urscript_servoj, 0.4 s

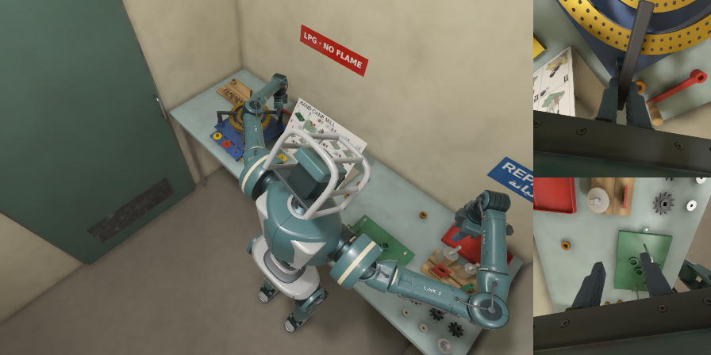R joints 118 71 -101 103 -78 103 103, 415 -379 1173, 0 0 -100, -95 -33 0, 46. L joints 93 57 -112 40 -74 79 116, 507 595 995, 0 0 -100, 71 71 0, 12. Torso joints 481. Base. Camera -343 -254 2153, 37 42 -83, 73 -68 -2
servoj([2.0593, 1.2414, -1.7617, 1.7890, -1.3618, 1.8000, 1.7941]) # right
rq_move(148) # right
servoj([1.6147, 0.9952, -1.9484, 0.6935, -1.2951, 1.3758, 2.0226]) # left
rq_move(228) # left
set_torso([0.481])
set_base([0.000, 0.000, 0.0000])

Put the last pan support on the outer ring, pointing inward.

servoj([2.0587, 1.2411, -1.7620, 1.7882, -1.3621, 1.7995, 1.7934]) # right
servoj([1.5889, 0.9877, -1.9425, 0.6790, -1.2835, 1.3609, 2.0131]) # left
rq_move(255) # left
set_base([0.000, 0.000, -0.0001])
